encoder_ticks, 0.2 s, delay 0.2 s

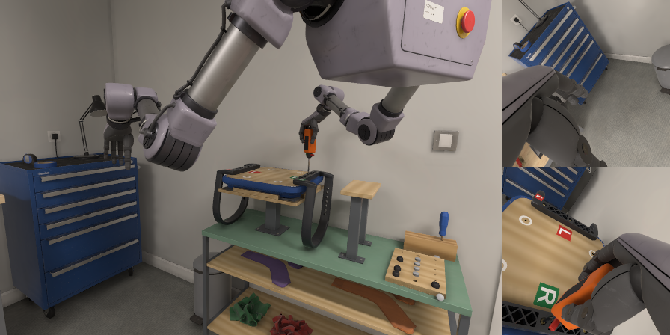R joints 37 16 85 23 -86 -14, 640 -355 1176, 0 -2 -100, 97 25 0, 34, tips 24 22 124, 23 73 126, 5 70 125, -13 66 121, -32 66 109. L joints 24 24 90 24 -77 0, 592 425 1121, 0 0 -100, -100 0 0, 96, tips 15 12 123, 26 -105 124, 5 -106 125, -16 -106 122, -40 -102 103. Torso joints 668. Base. Camera -350 486 1263, 86 -47 -17, -48 -88 2
2464,2224,3017,2313,1071,1884,34,24,22,124,23,73,126,5,70,125,-13,66,121,-32,66,109,2319,2325,3074,2325,1173,2050,96,15,12,123,26,-105,124,5,-106,125,-16,-106,122,-40,-102,103,668,0,0,2048

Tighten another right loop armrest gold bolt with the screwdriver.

2456,2224,3010,2313,1085,1880,19,24,68,102,20,43,115,5,57,120,-13,61,120,-32,66,109,2317,2326,3075,2325,1173,2050,96,15,12,123,26,-105,124,5,-106,125,-16,-106,122,-40,-102,103,668,0,0,2048
